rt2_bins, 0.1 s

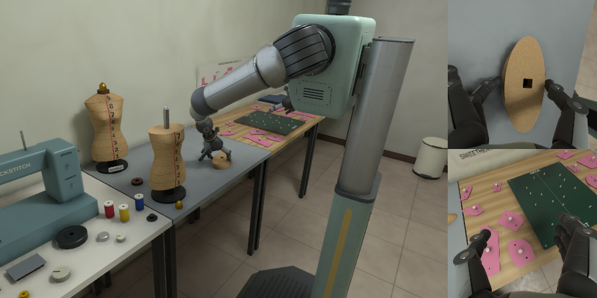R 438 -656 171, 69 -32 -65, -43 -90 0, 113, tips 0 -66 145, 23 64 147, 0 64 146, -23 64 147. L 519 -150 29, -7 -50 -86, -98 -15 16, 73, tips 0 48 145, 23 -102 130, 0 -42 147, -23 -100 132. Base. Camera -169 980 674, 46 -78 -41, -85 -53 5

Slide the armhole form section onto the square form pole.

0 128 128 128 128 128 128 27 128 128 128 128 128 128 128 128 128 128 128 128 128 128 128 128 128 128 144 128 119 125 128 128 128 128 139 121 128 131 131 128 128 128
